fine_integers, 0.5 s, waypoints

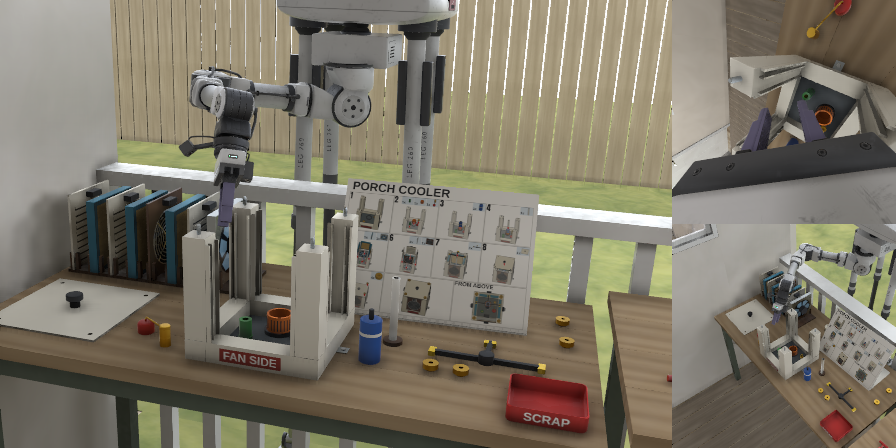R 870 -67 249, 46 10 -88, -77 -46 -45, 38. Base. Camera 2147 493 658, -93 -25 -29, -27 96 3
87037,-6745,24920,-23815,14105,-5069,3795,0,0,0

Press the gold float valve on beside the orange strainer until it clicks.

91220,-14197,24998,-16248,22982,-122,3795,-6,-5,-7
